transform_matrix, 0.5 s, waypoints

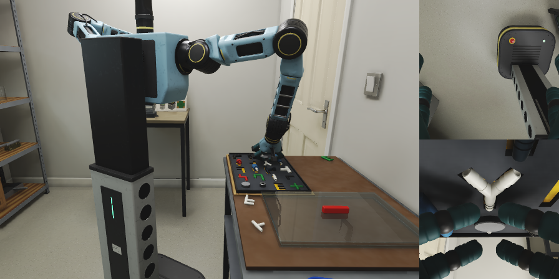R 325 -390 34, 49 29 -82, -51 86 0, 13, tips 19 -14 109, 19 15 109, -19 14 109, -19 -14 109. L 368 299 294, 0 0 -100, 0 -100 0, 112, tips 19 66 131, 19 -66 131, -19 -66 131, -19 66 131. Base. Camera -708 -707 430, 83 48 -29, 50 -87 1
right matrix: -0.703 -0.512 0.494 0.325 -0.419 0.859 0.294 -0.390 -0.575 0.000 -0.818 0.034; gripper: 0.013; thumb: 0.019 -0.014 0.109; index: 0.019 0.015 0.109; middle: -0.019 0.014 0.109; ring: -0.019 -0.014 0.109
left matrix: 1.000 0.000 -0.002 0.368 0.000 -1.000 -0.001 0.299 -0.002 0.001 -1.000 0.294; gripper: 0.112; thumb: 0.019 0.066 0.131; index: 0.019 -0.066 0.131; middle: -0.019 -0.066 0.131; ring: -0.019 0.066 0.131
base: 0.000 0.000 0.000

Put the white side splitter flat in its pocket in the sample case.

right matrix: -0.702 -0.512 0.495 0.326 -0.419 0.859 0.294 -0.389 -0.575 -0.001 -0.818 0.084; thumb: 0.019 -0.015 0.109; index: 0.019 0.016 0.109
left matrix: 1.000 0.000 -0.001 0.368 0.000 -1.000 -0.001 0.299 -0.001 0.001 -1.000 0.294
